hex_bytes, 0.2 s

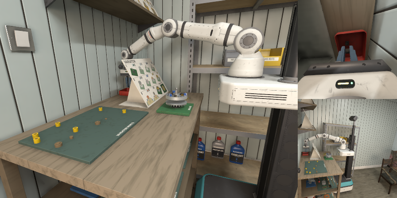R -154 207 1168, 1 100 -1, -93 1 38, 13. Base. Camera 1117, -1 26 97, 100 2 0

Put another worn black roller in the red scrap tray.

7EE801801800800800E51800800800
